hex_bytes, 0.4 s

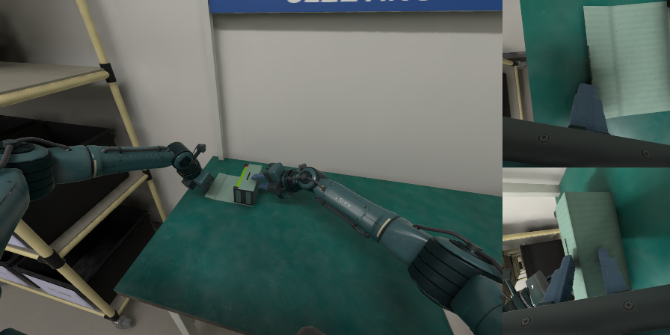R 25 446 532, -66 50 56, 52 84 -13, 32. L -166 493 554, 17 91 38, 85 6 -53, 0. Base. Head 15 36. Camera 1271, 0 59 81, 100 0 0

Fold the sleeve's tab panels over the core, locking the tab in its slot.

800800800800800800B6281A8047CD800800800FFF800800800800800
